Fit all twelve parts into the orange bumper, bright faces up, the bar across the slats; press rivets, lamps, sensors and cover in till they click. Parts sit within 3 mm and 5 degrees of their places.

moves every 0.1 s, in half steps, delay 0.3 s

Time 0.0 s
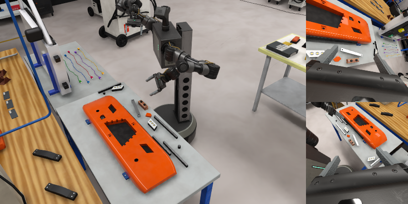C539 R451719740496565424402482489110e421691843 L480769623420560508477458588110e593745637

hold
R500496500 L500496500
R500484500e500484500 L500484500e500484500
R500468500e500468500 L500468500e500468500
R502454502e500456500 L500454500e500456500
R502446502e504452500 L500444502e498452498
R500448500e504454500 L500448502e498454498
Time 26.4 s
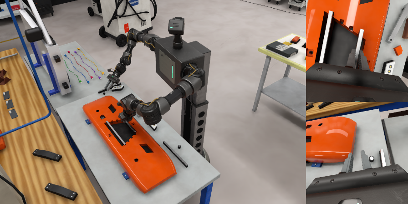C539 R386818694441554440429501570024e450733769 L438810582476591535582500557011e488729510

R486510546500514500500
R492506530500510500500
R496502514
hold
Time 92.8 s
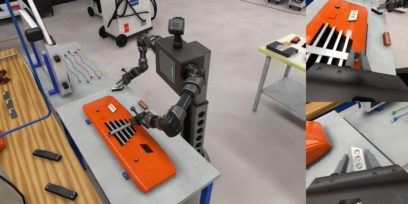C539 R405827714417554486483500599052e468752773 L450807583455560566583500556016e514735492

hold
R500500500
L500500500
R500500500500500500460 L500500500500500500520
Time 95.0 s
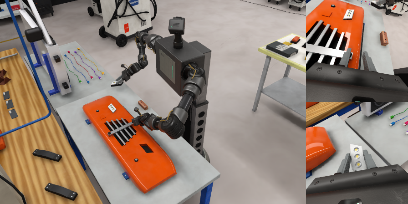C539 R406811713418555485483500598040e461737775 L456808586453555569583501556036e517739491

R503466416502480494500 L496498496
R507482404502474492500 L504482496
R513492396502472492500 L514468490
R519498388502470492500 L530466480
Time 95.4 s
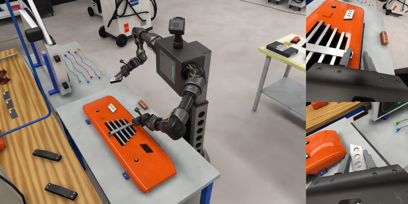C539 R407800703421557479475500597040e458732774 L456808585454557568583500556036e517739491

R521500384502470492500 L542470468e546468474
R519502388502470492500 L554478458e564472471
R517502392502470492500 L562484450e578476471
R519504398504472492500 L568490447500500500500
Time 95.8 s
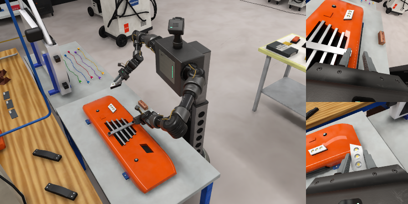C539 R409799682429562466457500590040e457739772 L460802582456559568583498556036e520733488

R523504400504472494500e421540421 L574490445
R523504396504472494500e409544401 L578490443498500502500
R523504394504470494500e403526385 L580490441e628490487
R521502392506470496500 L580490437
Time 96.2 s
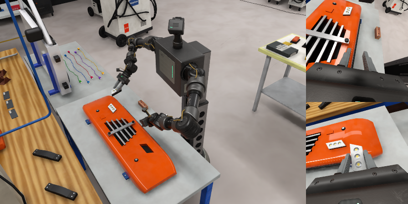C539 R413799657441566453437500578040e443750759 L475799570456559567583498556036e541727481

R525502390506468496500 L585490435
R531502390504468496500 L584488437
R533502394502470498500 L582488439
R537500392502470500500 L580490441498502500500
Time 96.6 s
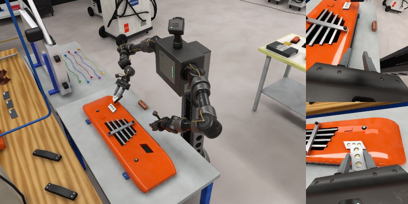C539 R417799638453568444424500565040e428754741 L489797559455559567582499557036e562726479

R539500394502468500500 L570492449
R541500394500468500500 L556494456
R541500394498468500500 L540496466500500500500
R543498396498468500500 L528496476
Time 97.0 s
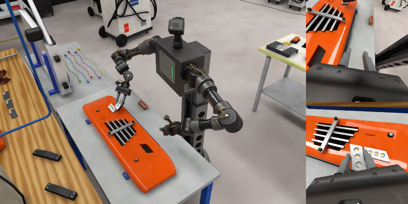C539 R424799615466570437411500547040e418758718 L506794547455559567583500556036e588722484

R545498400498468500500e499514418 L516498488
R549500400496468500500e505512422
R553500400494468500500e511516422
R555500400494468500500
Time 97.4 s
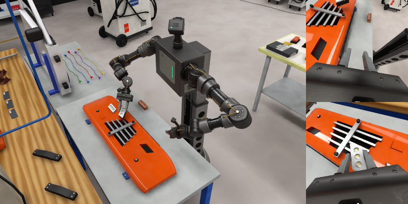C539 R434800591484570430402500522040e416763694 L515793540455559567583500556036e602720490

R555500402494468500500
R557498404492468500500
R559498406492468500500
R559498408492468498500
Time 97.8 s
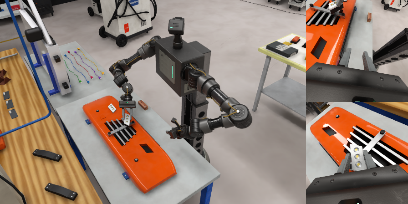C539 R445800570501568426400500499040e419766677 L515793540455559567583500556036e602720490

R561498408492468498500
R561500410490468498500
R563500410490468498500
R563500412490468496500
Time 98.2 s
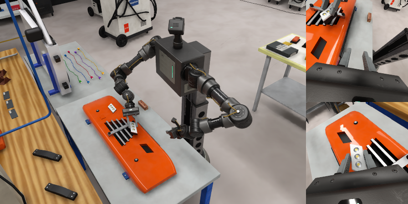C539 R456800553516564425402500479040e422767665 L515793540455560567583500556036e602720490

R557502420492472496500
R549508432492476496500
R538514446494480498500
R528520460494486498500
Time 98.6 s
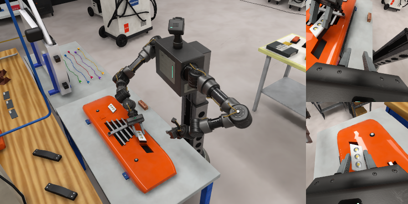C539 R471800532537558428411500455040e431764643 L515793540455559567583500556036e602720490

R516522476496492498500
R508524488498496498500
R502518496
R500514500
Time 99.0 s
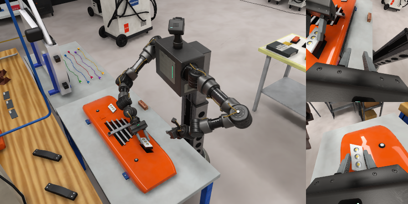C539 R477804523546555430417500445040e438762633 L515793540455559567583500556036e602720490

hold
hold
hold
hold
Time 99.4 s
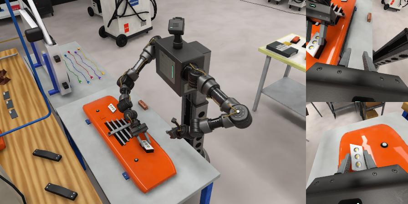C539 R478807523547555430417500444040e439763633 L515793540455559567583500556036e602720490

hold
R500506502
R498512502500500502500
R500514502
R500514500
R500516500
R500518502
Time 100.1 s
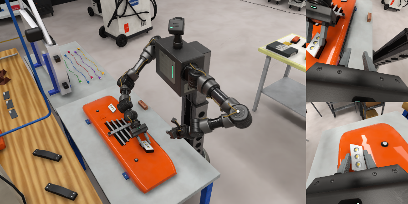C539 R477809523546555430417499444040e439764633 L515793540455559567583500556036e602720490

R500516502
R500510500
R500504500
hold
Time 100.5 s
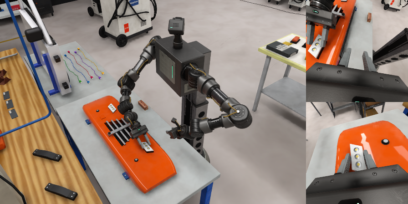C539 R477812523546555430417499444040e441765633 L515793540455559567583500556036e602720490

hold
R500500502500500500510
R500500502500500500508
hold
R500500500
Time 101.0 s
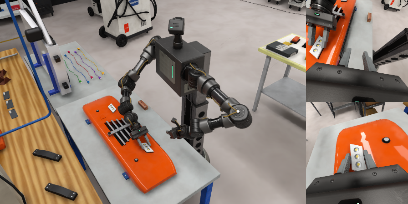C539 R477813523546555430417499444040e441766633 L515793540455559567583500556036e602720490

R500492500
R500478500
R510476510502498498500
R530488526502498494500
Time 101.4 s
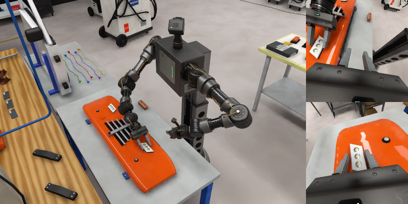C539 R477813523546555430417499444048e441765633 L515793540455559567583500556036e602720490

R534502528502498494500
R520510518502500496500
R506518506
R502530504
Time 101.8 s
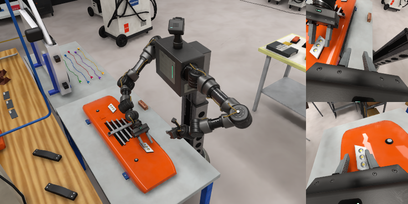C539 R482810527548555432417502444048e439767636 L515793540455559567583500556036e602721490

R502540508
R500552510e516524506
R498550510508500500500
R494536504
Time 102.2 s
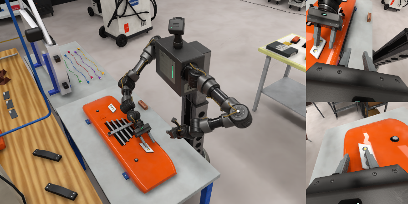C539 R483812527549552430417501444047e440769637 L515793541455559567583500556036e602720490

R490516498
R492498494
R496480504
R496464520
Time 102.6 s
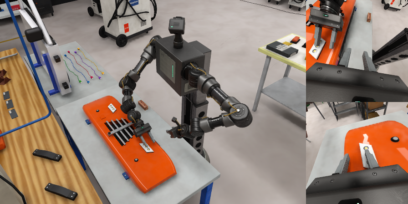C539 R483812528548552429417500444048e440770638 L515793541455560566583500556036e602721490

R492456542502500500500
R488460560
R481464576500500502500
R477468592
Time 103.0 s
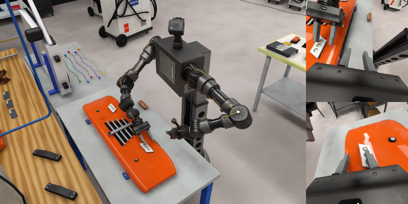C539 R482806531548554431417503444048e436768640 L515793540455559567583500556036e602721490

R477470602498500502500
R475470610
R479474602500498502500
R481478586500498502500
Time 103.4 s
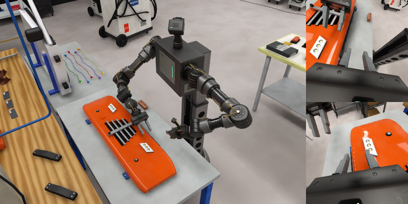C539 R478800546547555431417502444048e429768651 L515793540455559567583500556036e602721490

R485482566
R490486548500500500500
R494492532
hold
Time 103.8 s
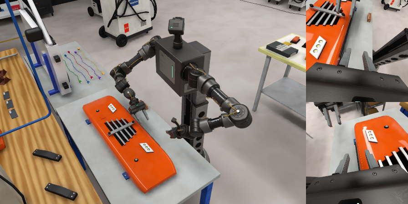C539 R473794567546555431417500444048e420767672 L515793540455559567583500556036e602721490

R500500504
hold
hold
hold
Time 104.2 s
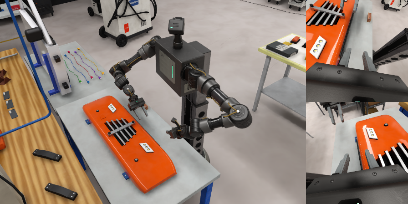C539 R472793572546555431417500444048e419766676 L515793540455559567583500556036e602721490

hold
hold
hold
hold
